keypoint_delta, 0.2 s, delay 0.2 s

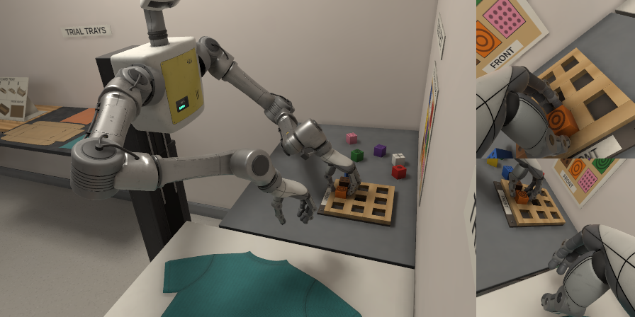R 83 616 785, -2 100 1, 96 1 27, 38, tips 14 24 134, 25 78 136, 7 78 136, -11 79 131. L 283 703 1025, 3 100 -1, -91 3 41, 41, tips 14 -23 134, 26 -80 135, 7 -81 136, -11 -77 131. Base. Camera 1528, -5 47 88, 99 11 0

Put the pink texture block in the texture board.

R500500500t500500500i499500500m500501500r500500500 L500499500488501505511500495t498508500i499494500m499495500r500490500 B500500500
